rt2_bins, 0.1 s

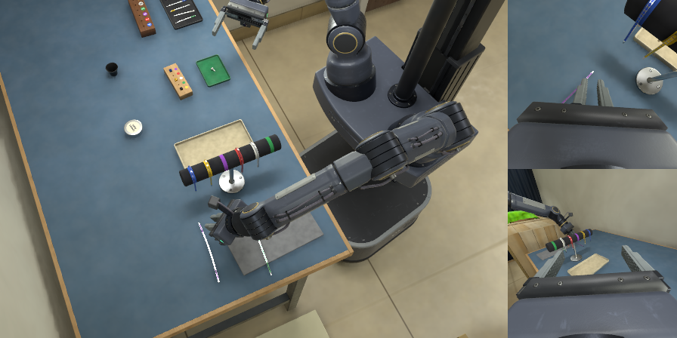R 352 -351 233, 84 54 -7, 54 -84 4, 110. L 689 12 71, 24 -55 -80, -92 -40 0, 18. Camera 943 488 1402, -29 -36 -89, -80 60 2

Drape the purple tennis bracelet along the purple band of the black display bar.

0 128 128 128 128 128 128 0 129 126 126 128 128 128 214
